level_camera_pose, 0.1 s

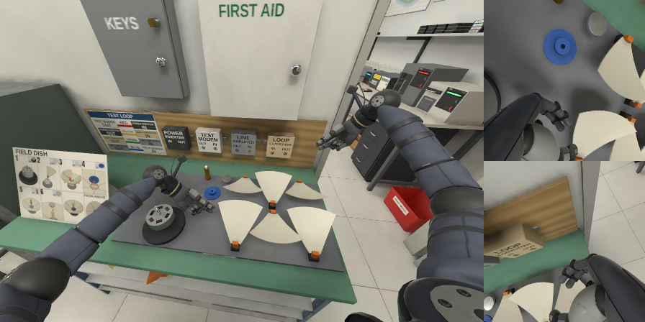R 310 335 546, -79 61 -5, 47 66 59, 41, tips 15 19 124, 23 75 125, 6 75 125, -10 40 66, -22 39 60. L -119 507 375, 87 32 -37, 13 -88 -46, 26, tips 15 -26 125, 24 -67 126, 6 -68 126, -10 -40 66, -21 -39 60. Base. Camera 1469, 0 61 79, 100 0 0
R577584386421561495547566559041t500500500i500500500m500500500r500500500l500500500 L470627344587532463513412454026t500500500i500500500m500500500r500500500l500500500 B500500500

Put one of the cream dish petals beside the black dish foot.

R587580387421561496548566558041 L470628344588531464513412455026t500500499
